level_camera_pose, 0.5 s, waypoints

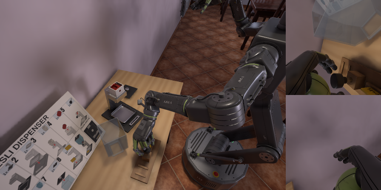R 363 327 1191, -75 63 -21, -32 -6 95, 96, tips 15 -12 123, 21 106 124, 4 106 125, -13 107 122, -28 104 102. L 8 660 357, 29 89 -35, 78 0 63, 49, tips 15 -15 124, 24 -80 126, 7 -79 125, -10 -40 66, -21 -39 60. Base. Camera 762, -1 69 73, 100 1 0
R591582548425563479468494595096t500500500i500500500m500500500r500500500l500500500 L502665339529589465578500563049t500500500i500500500m500500500r500500500l500500500 B500500500

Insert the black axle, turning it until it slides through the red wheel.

L502666339529589465578500563041t500496500i500505500m499505500
